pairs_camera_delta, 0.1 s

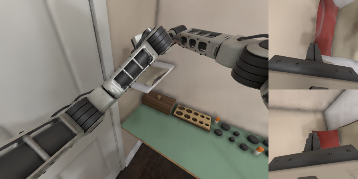R 127 -260 626, -25 -16 96, 41 88 25, 2. L 8 -164 486, -28 -14 95, 41 88 25, 2. Base. Head 0 34. Camera 615, 0 -83 -56

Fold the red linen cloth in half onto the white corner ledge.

R: rotation rx=+0.0 ry=+0.0 rz=+0.0 grip=-2 | L: position x=+0 y=+0 z=+0 grip=-2 | base forward=+0 left=+0 turn_left=+0.0 | head pan=+0.2 tilt=+0.0
